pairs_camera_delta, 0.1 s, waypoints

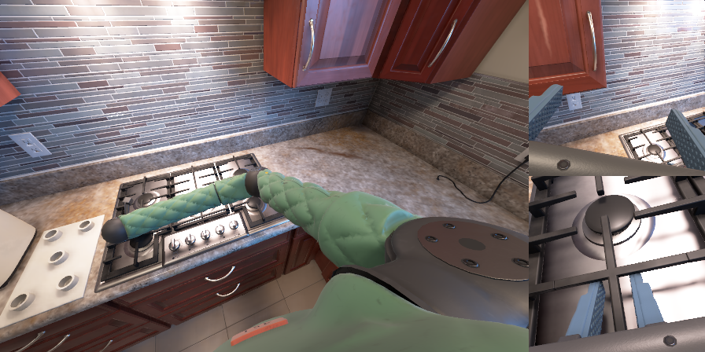R -547 175 787, -29 -2 96, 93 -26 28, 27. L -733 16 152, -6 -64 77, 96 16 21, 110. Base. Head -27 44. Camera 701, 1 -72 -69

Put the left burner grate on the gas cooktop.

R: position x=+3 y=+8 z=-4 rotation rx=+0.4 ry=-0.8 rz=+0.3 grip=+1 | L: position x=-1 y=+0 z=+1 | base forward=+0 left=+0 turn_left=+0.0 | head pan=-0.3 tilt=+0.0
